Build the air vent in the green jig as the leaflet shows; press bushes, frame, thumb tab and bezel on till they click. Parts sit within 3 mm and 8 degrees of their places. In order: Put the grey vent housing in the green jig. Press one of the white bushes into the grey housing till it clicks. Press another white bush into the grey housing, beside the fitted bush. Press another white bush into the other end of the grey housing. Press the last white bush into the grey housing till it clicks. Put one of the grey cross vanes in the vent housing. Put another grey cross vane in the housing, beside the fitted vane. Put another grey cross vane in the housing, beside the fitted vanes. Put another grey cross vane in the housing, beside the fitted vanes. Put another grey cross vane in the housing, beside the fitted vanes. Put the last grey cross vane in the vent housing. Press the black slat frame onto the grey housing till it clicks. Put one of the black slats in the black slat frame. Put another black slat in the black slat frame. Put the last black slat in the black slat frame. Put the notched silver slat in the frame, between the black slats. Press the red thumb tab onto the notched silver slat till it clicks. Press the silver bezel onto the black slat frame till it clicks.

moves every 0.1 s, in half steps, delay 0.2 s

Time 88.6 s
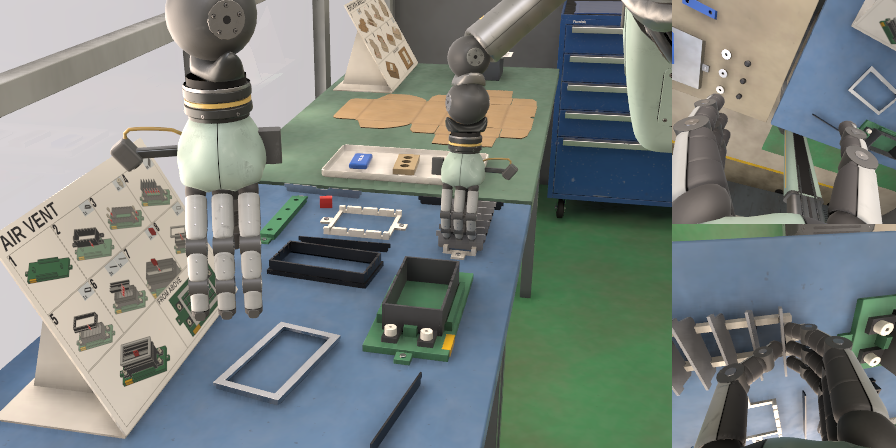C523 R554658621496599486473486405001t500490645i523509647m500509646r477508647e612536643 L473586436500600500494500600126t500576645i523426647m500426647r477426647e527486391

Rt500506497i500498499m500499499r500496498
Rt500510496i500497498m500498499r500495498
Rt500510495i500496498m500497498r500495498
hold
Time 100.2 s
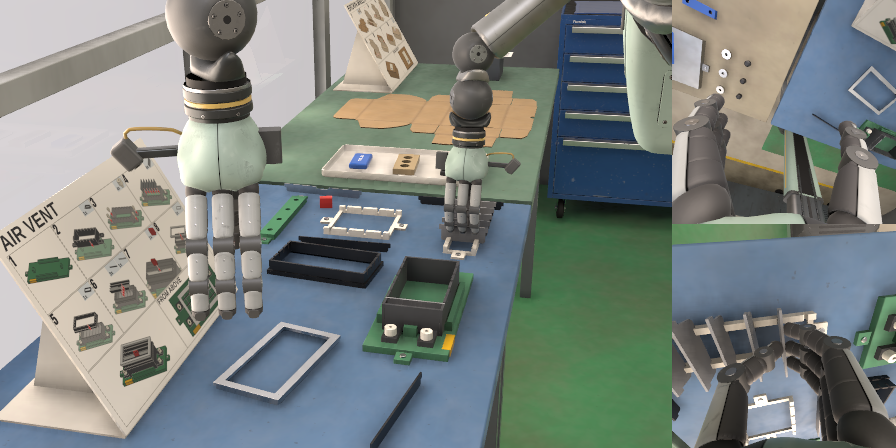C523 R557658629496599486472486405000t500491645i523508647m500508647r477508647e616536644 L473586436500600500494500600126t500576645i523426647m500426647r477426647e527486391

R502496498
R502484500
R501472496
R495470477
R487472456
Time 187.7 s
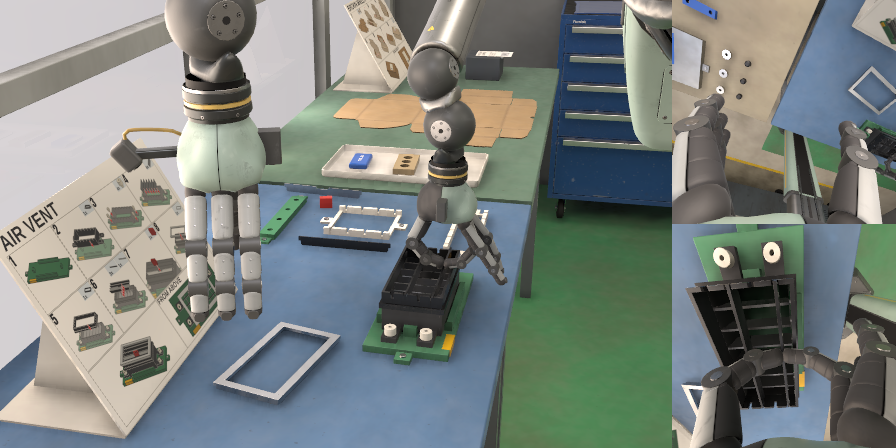C523 R540650563499600500596501472000t500491629i523582643m500506630r477591639e559538623 L473586435500600500494500600126t500576645i523426647m500426647r477426647e527486391

Rt500502499m500497498
R502498500t500501500m500499500
Rt500499500m500501500
hold
R502498502t500498500i500503499m500503500r500501499
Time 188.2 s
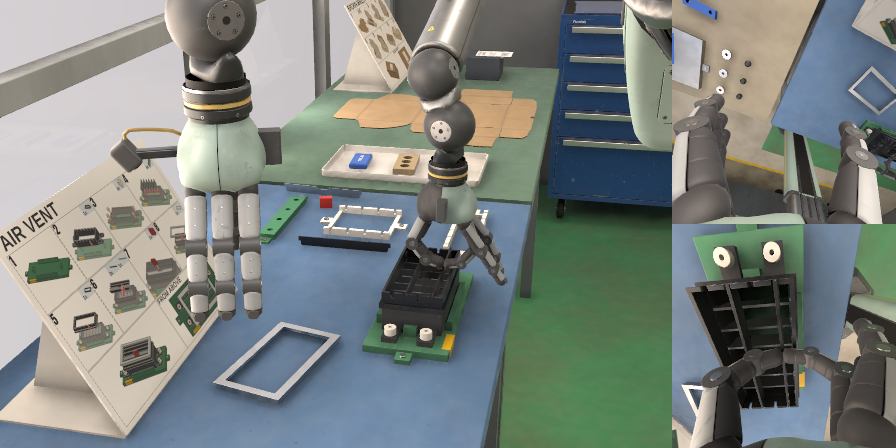C523 R539649563499600500596501472000t500491629i523582643m500506630r477591639e559538623 L473586435500600500494500600126t500576645i523426647m500426647r477426647e527486391

Rt500495500i500511494m500506500r500506495
Rt500494500i500513492m500508500r500507494
Ri500513491m500506500r500509493
Ri500510492r500507495
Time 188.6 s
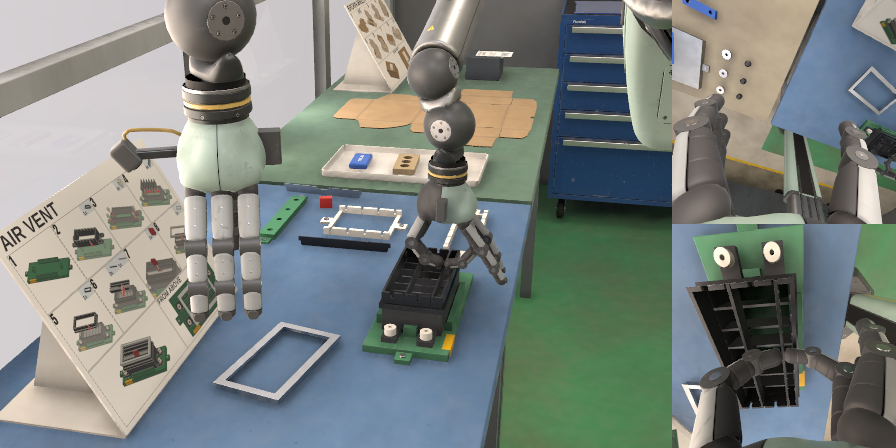C523 R539649563499600500596501472002t500489629i523586641m500508630r477592638e559538623 L473586435500600500494500600126t500576645i523426647m500426647r477426647e527486391

Ri500507494
Rr500502498
hold
Ri500501499
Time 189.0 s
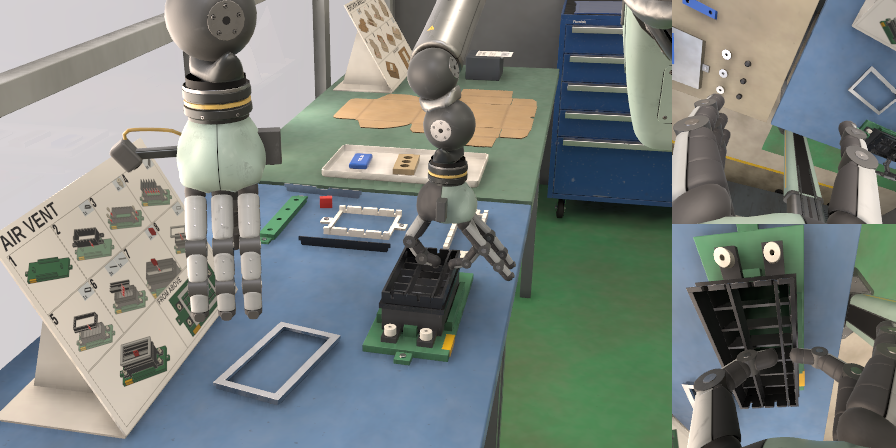C523 R539649563499600500596501472012t500484629i523600631m500514630r477601631e559538623 L473586435500600500494500600126t500576645i523426647m500426647r477426647e527486391

Rr500503497
R504492499
R504482499
R502474502
R502472502
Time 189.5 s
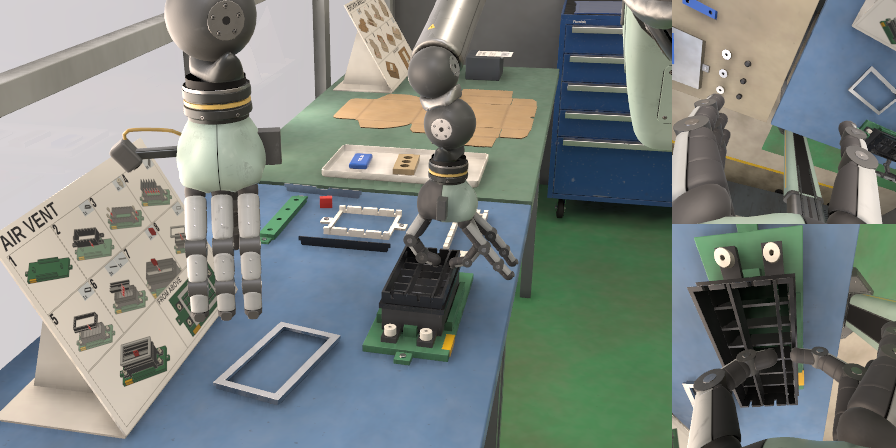C523 R540648563499600500596501472013t500484629i523602629m500514630r477601631e559537623 L473586435500600500494500600126t500576645i523426647m500426647r477426647e527486391

R502478502
R502490500
R502496500
hold
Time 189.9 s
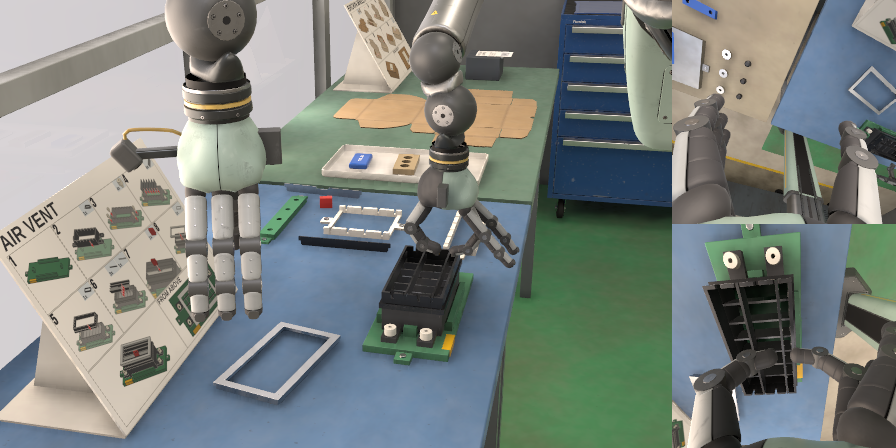C523 R540643563499600500596501472013t500484629i523602629m500514630r477601631e560534624 L473586435500600500494500600126t500576645i523426647m500426647r477426647e527486391

hold
B501497500
B505490500
B510478500
B515467500
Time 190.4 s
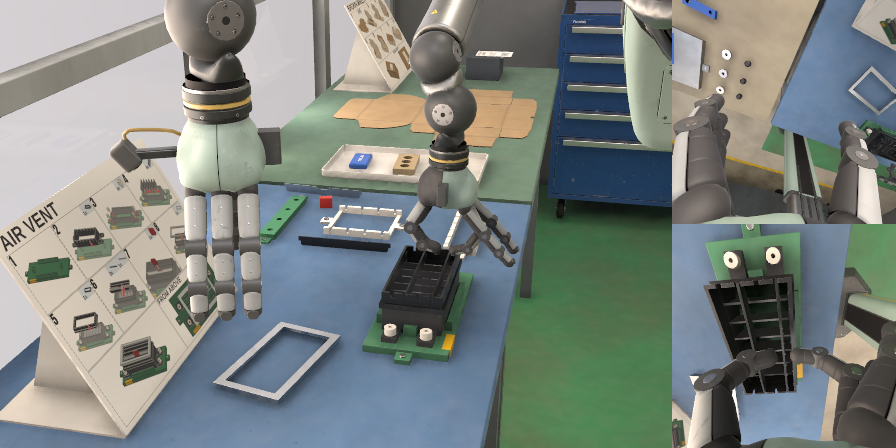C523 R540643563499600500596501472013t500484629i523602629m500514630r477601631e560534624 L473586436500600500494500600126t500576645i523426647m500426647r477426647e527486391

B520457500
B523450500
B525446500
B526443500
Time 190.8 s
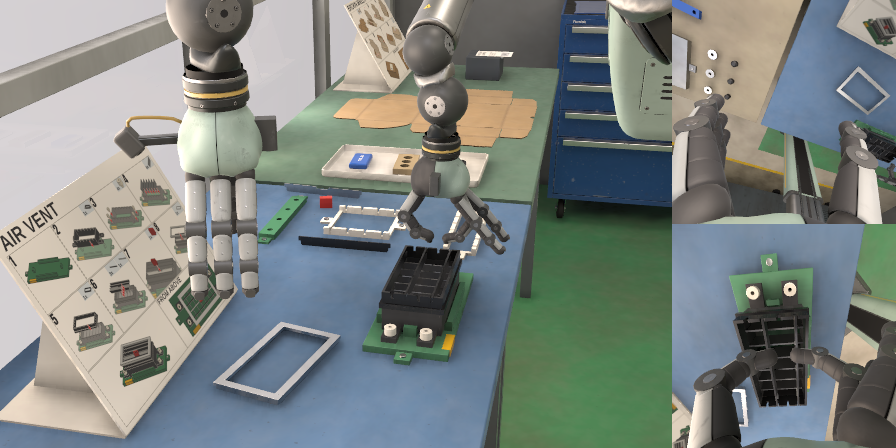C523 R537643577499600501596501472013t500484629i523602629m500514630r477601631e558534639 L471586450500600500494500600126t500576645i523426647m500426647r477426647e524485407

B526443501
B525447501
B523451500
B520457499
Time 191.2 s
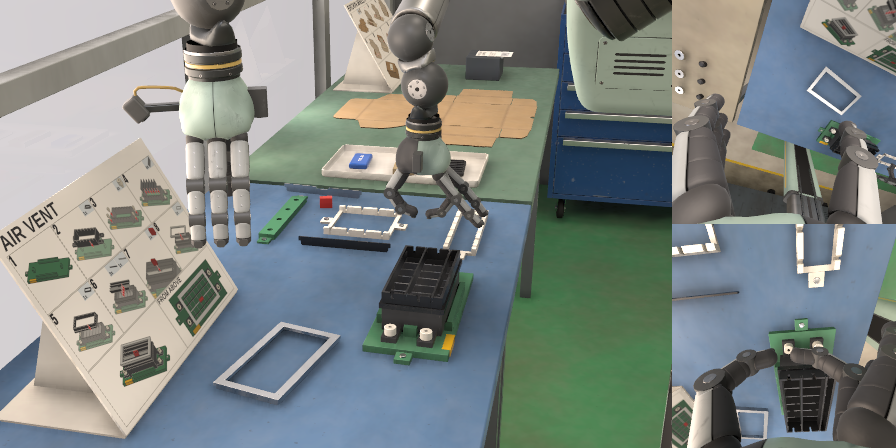C523 R533643605499600500596501472013t500484629i523602629m500514630r477601631e554534665 L467586478500600500494500600126t500576645i523426647m500426647r477426647e521486433

B516466500
B510477500
B505488500
hold
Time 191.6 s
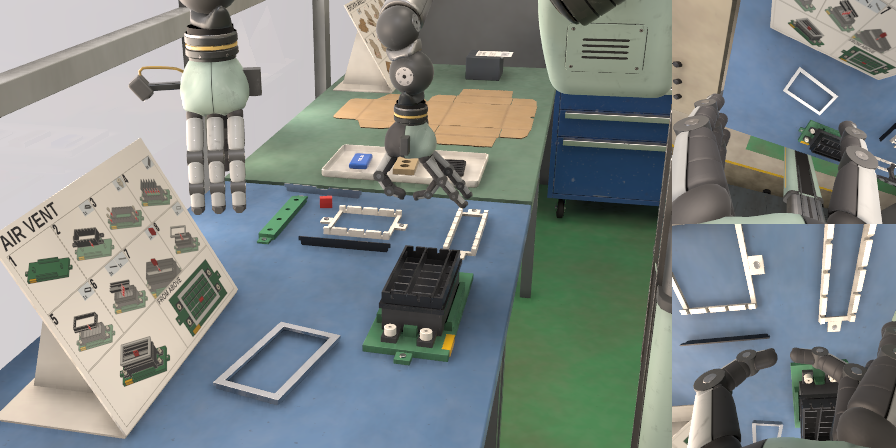C523 R530644627499600500596500472013t500484629i523602629m500514630r477601631e550534686 L464586499500600499494501600126t500576645i523426647m500426647r477426647e518486453

hold
hold
hold
hold
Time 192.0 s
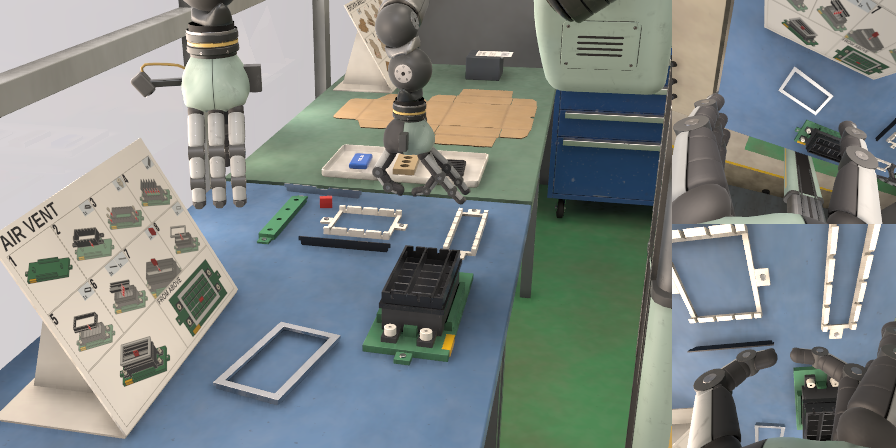C523 R530643628499600500596501472013t500484629i523602629m500514630r477601631e550534689 L464586501500600500494500600126t500576645i523426647m500426647r477426647e518486456

hold
hold
hold
hold
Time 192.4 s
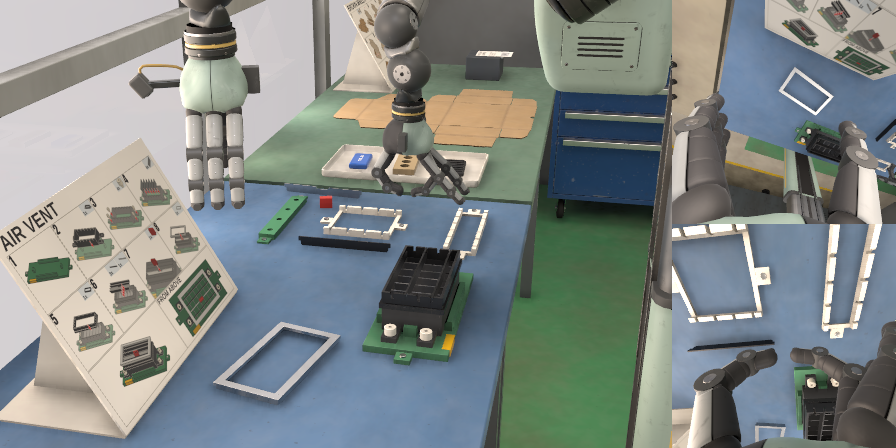C523 R530643629499600500596501472013t500484629i523602629m500514630r477601631e550534689 L463586501500600500494500600126t500576645i523426647m500426647r477426647e517486457

R502498498500502500500
R494500499500512500500
R486504501500526500500
R477510499500542500500
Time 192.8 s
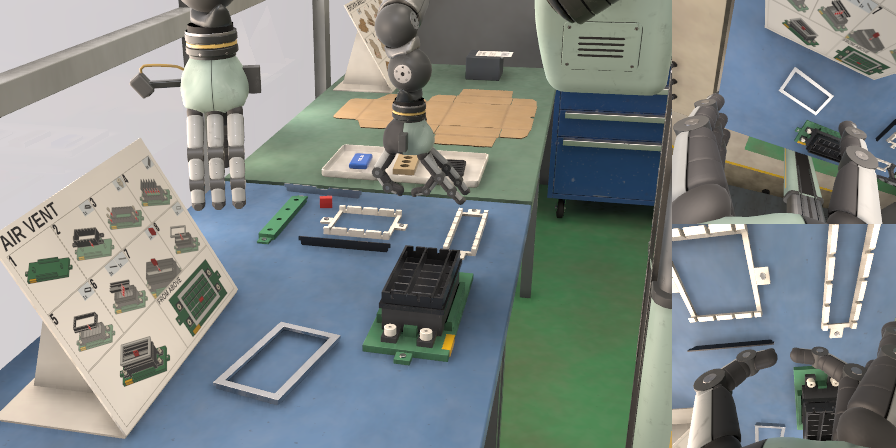C523 R530643628499600500596501472013t500484629i523602629m500514630r477601631e550534689 L464586501500600500494500600126t500576645i523426647m500426647r477426647e517486456

R473514496500552500500
R470516494500558500500
R468516494500562500500
R466518495500562500500
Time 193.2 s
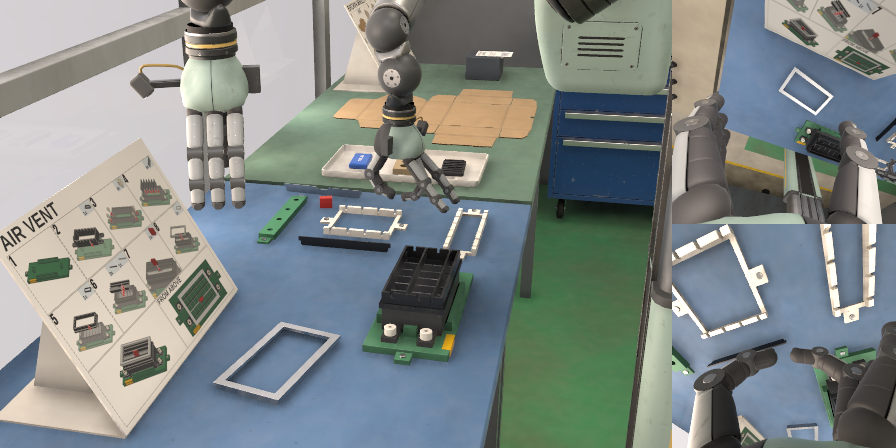C523 R525645628500600500583501445013t500484629i523602629m500514630r477601631e548537687 L464586501500600500494500600126t500576645i523426647m500426647r477426647e517486457

R466518495500562502500e484516481
R466518495500562502500
R466518495500560500500
R466518495500562500500
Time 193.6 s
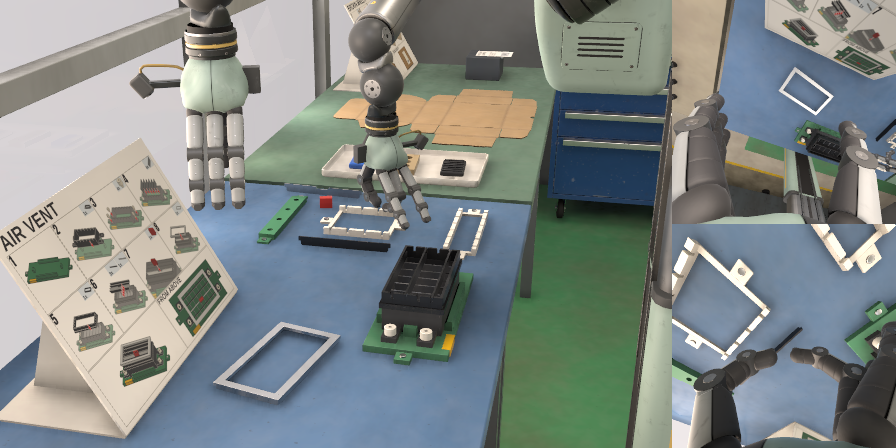C523 R517650627500600501549501413013t500484629i523602629m500514630r477601631e545541684 L464586501500600500494500600126t500576645i523426647m500426647r477426647e517486456

R468518494500562500500
R471518496500554500500
R475516497498546502500
R481512498498536502500
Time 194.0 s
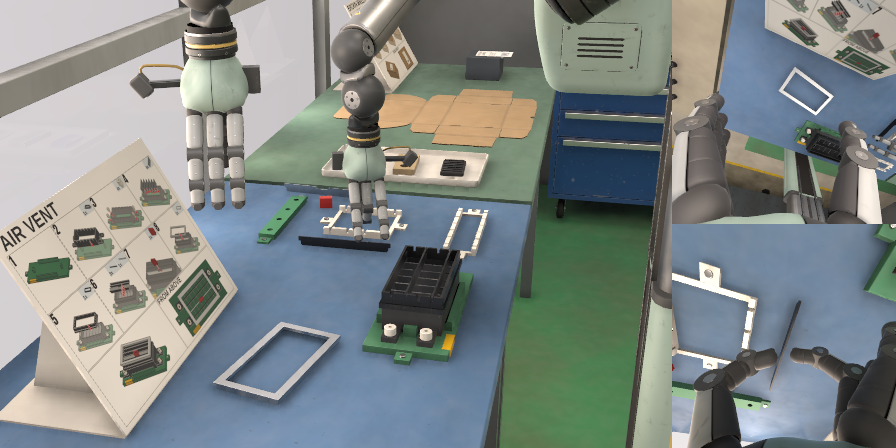C523 R509654626500600501504501400013t500484629i523602629m500514630r477601631e543546680 L464586501500600500494500600126t500576645i523426647m500426647r477426647e517486456

R487508499500526502500
R496504501500512500500
hold
hold
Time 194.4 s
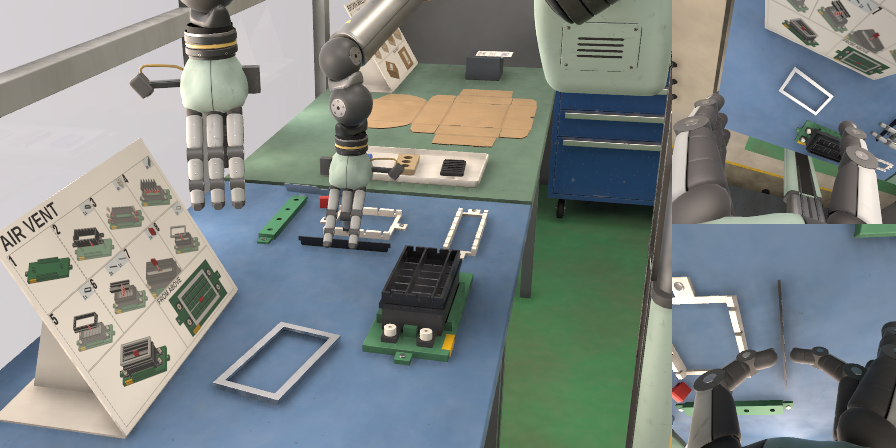C523 R504657625500600501475501403013t500484629i523602629m500514630r477601631e542550677 L464586501500600500494500600126t500576645i523426647m500426647r477426647e517486456

hold
R504508499
R504518499
R504524499
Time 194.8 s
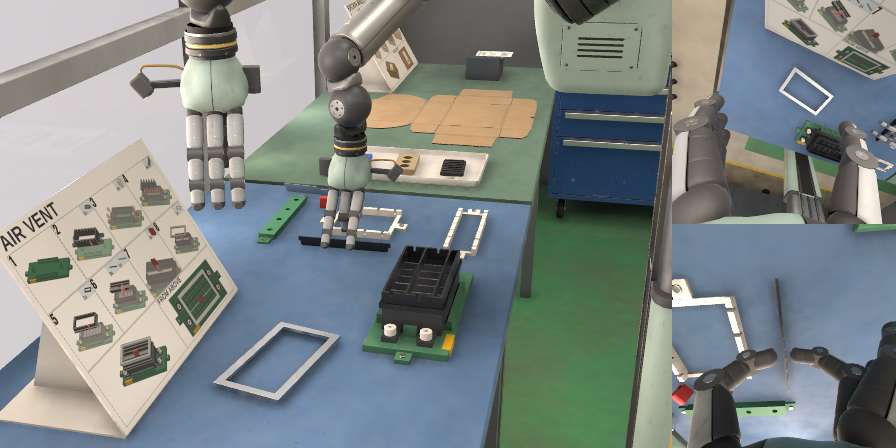C523 R504657625500600501474501403013t500484629i523602629m500514630r477601631e542550677 L464586501500600500494500600126t500576645i523426647m500426647r477426647e517486456

R502526502e496510489
R504524501
R502516502
R502508502
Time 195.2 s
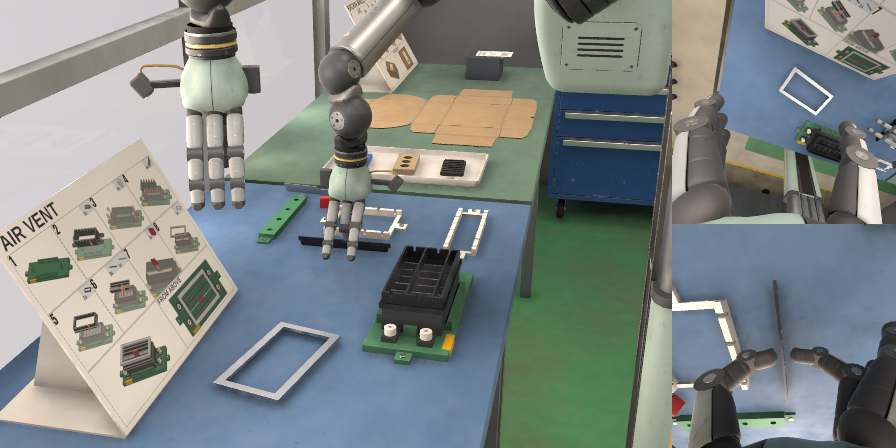C523 R504663625500600501474501403013t500484629i523602629m500514630r477601631e542553676 L464586501500600500494500600126t500576645i523426647m500426647r477426647e517486456

hold
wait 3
Rt500504500m500497500r500502498
Rt500505500m500495500
Rt500505500
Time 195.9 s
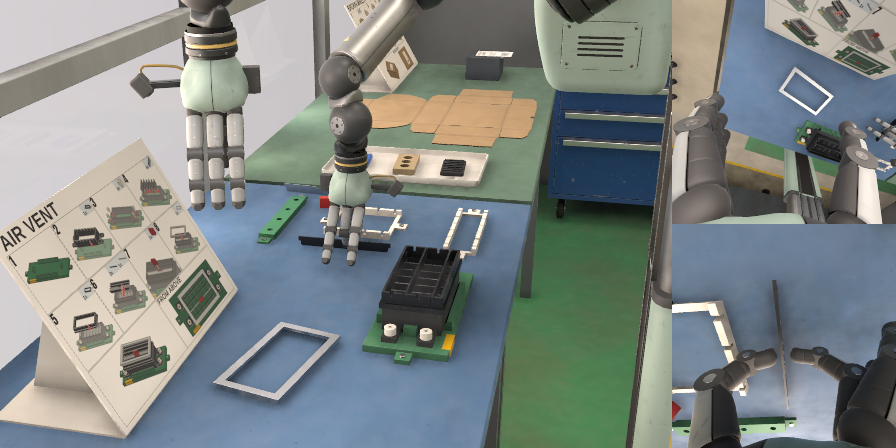C523 R504665625500600501474501403013t500484629i523602629m500514630r477601631e542554675 L464586501500600500494500600126t500576645i523426647m500426647r477426647e517486456

Rt500504500m500495500
Rt500504500m500495500
Rt500504500m500495500
Rt500504500m500496500
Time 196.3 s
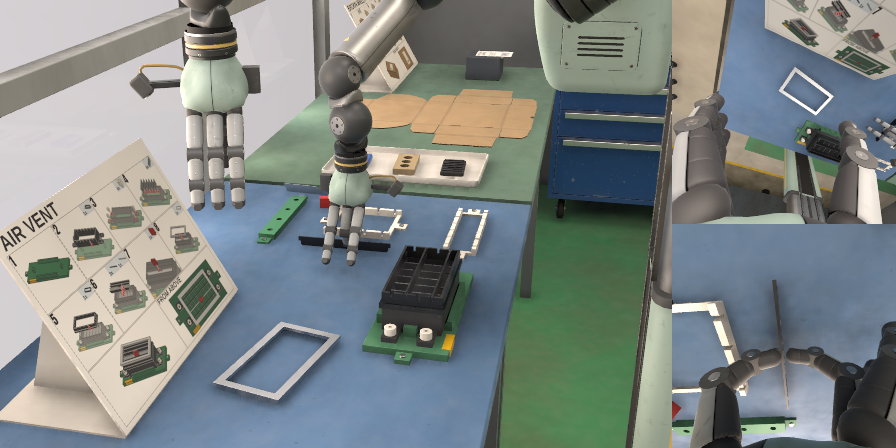C523 R504665625500600501474501403003t500489629i523602629m500509630r477600632e542554675 L464586501500600500494500600126t500576645i523426647m500426647r477426647e517486456

Rt500500499m500499499
Rt500501498i500498502m500496497r500501499
Rt500502497i500495504m500495496r500497502
Rt500503498i500494505r500495504
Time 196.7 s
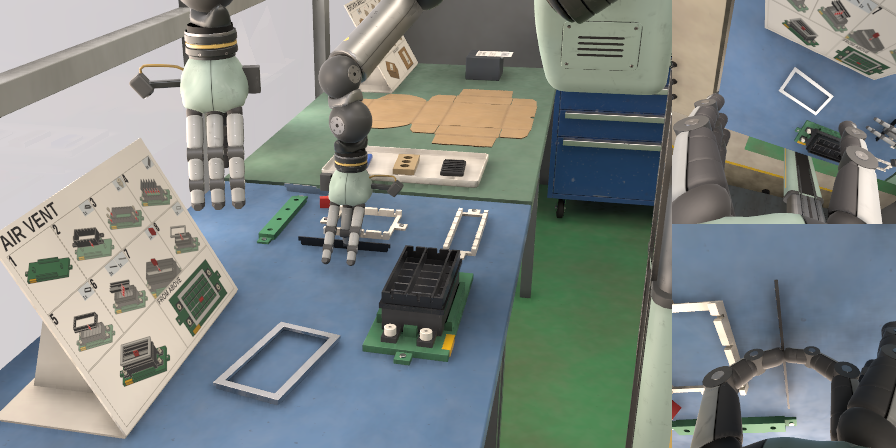C523 R504665625500600501474501403000t500491630i523602629m500507631r477600632e542554675 L464586501500600500494500600126t500576645i523426647m500426647r477426647e517486456

Ri500494505m500495498r500495504
Ri500494505
Ri500493505r500499501
Ri500493504
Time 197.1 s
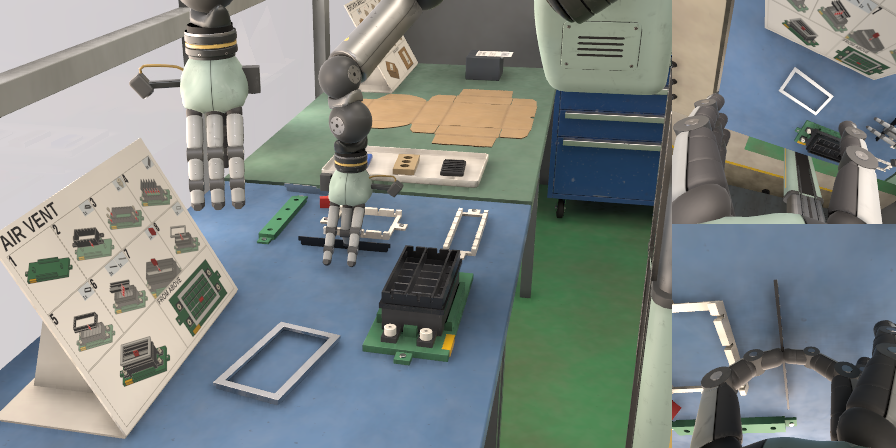C523 R504665625500600501474501403000t500491629i523597633m500506630r477594637e542554675 L464586501500600500494500600126t500576645i523426647m500426647r477426647e517486456

Ri500493504
R502490500i500493504
R504478499
R505458495500496500500
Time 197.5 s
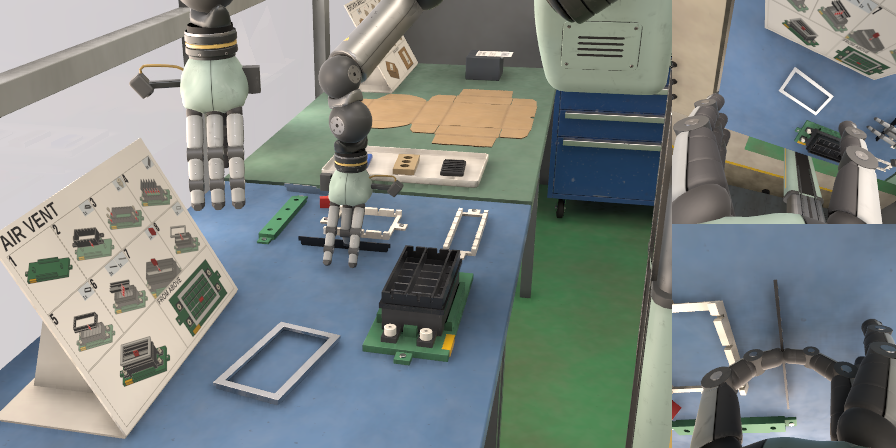C523 R504665625500600501474501403000t500491629i523588639m500506630r477592638e542554675 L464586501500600500494500600126t500576645i523426647m500426647r477426647e517486456

R509440486500488500500
R516430468500474500500i500498501
R523430446500458500500
R528442431502446500500e462462463
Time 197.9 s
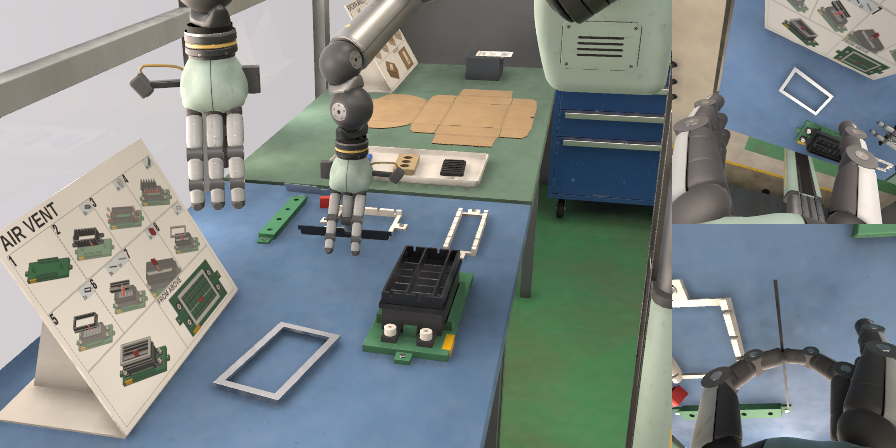C523 R505656623500600501478501402000t500491629i523584642m500506630r477592638e541550677 L464586501500600500494500600126t500576645i523426647m500426647r477426647e517486456

R531456422502440500500e452454447
R532466420500438498500e452454438
R534472419500436498500
R535480421500436500500
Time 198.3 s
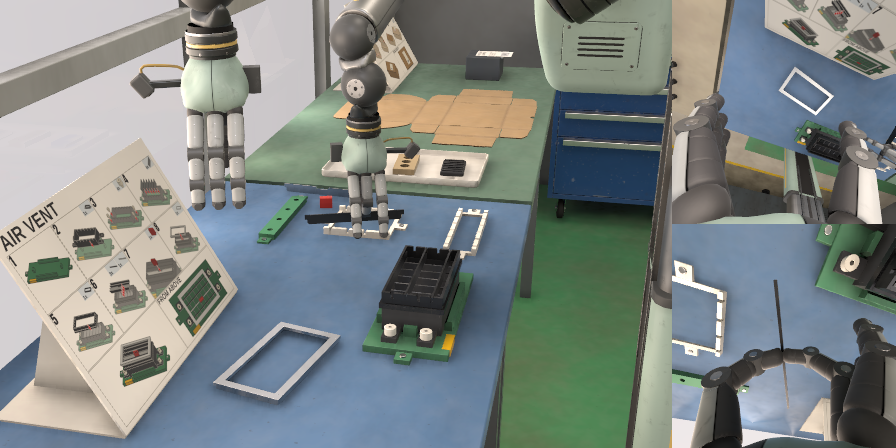C523 R510644609499600501516501401000t500491629i523582643m500506630r477592638e534541670 L464586501500600500494500600126t500576645i523426647m500426647r477426647e517486456

R533486424500438500500
R531490422500438500500
R532494420500438500500
R531500424500442500500
